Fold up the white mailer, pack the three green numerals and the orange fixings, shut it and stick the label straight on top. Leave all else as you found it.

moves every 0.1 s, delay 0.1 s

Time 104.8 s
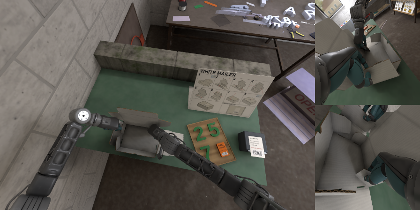C565 R493705300502598520425489566000t514540623i517552626m507545563r490543555e584642226 L437687301501600500400501500010t516475608i519443608m507455564r490458557e393630218 E495566

L478498503t500506501m499500506r500501505
L480490502t501499501m499501505r500500504
L480484502t501494498
L486486501t501493498
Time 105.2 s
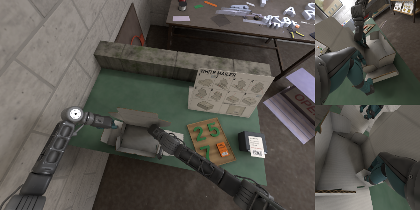C565 R493705300503598520426489566000t514540623i517552626m507545563r490543555e584642226 L428686302501600500400501500032t515489609i517426607m506456572r490460565e390628219 E495566

Lt501494498m500500501
hold
hold
Lt500499500
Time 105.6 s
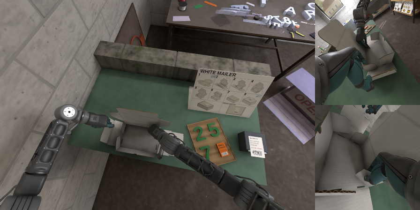C565 R493705300503598520426489566000t514540623i517552626m507545563r490543555e584642226 L425682303501600500400501500024t517481606i517426607m506456574r490460566e389627219 E495566

Lt500501503i500497505m500500503
Lt501507511i501488514m499497520
Lt501519516i503477516m499475542
Lt499527512i506475509m500451544
Lt499522505i505486503m501444526
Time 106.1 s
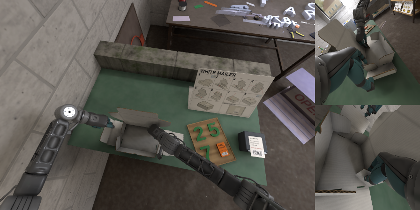C565 R493705300503598520426489566000t514540623i517552626m507545563r490543555e584642226 L425682303501600500400501500055t518494621i518406624m505443610r490460566e389627219 E495566

Li504496501m501465507
Lt499504499i502497500m501483500
hold
hold
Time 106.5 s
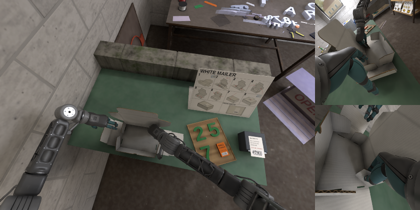C565 R493705300503598520426489566000t514540623i517552626m507545563r490543555e584642226 L425682303501600500400501500096t516511623i524395625m506395625r490460566e389627219 E495566

Lt499501500
hold
Lt499503499i498497499m498509500
Lt499512495i498504501m497513501
